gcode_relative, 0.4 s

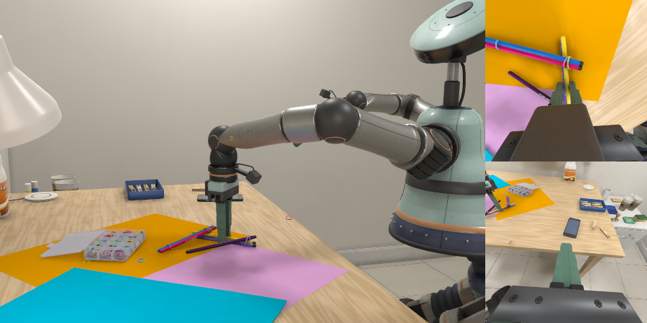R 489 -46 172, 59 60 -54, 71 -70 -1, 0. L 442 455 14, 0 -1 -100, 7 -100 1, 13. Camera -229 1531 417, 49 -85 -17, -87 -50 0

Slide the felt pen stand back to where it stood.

T1 G91 G1 X0.0 Y0.0 Z0.0 A0.0 B0.0 C0.0 S0.5
T2 G91 G1 X0.0 Y0.0 Z0.0 A0.0 B0.0 C0.0 S7.3
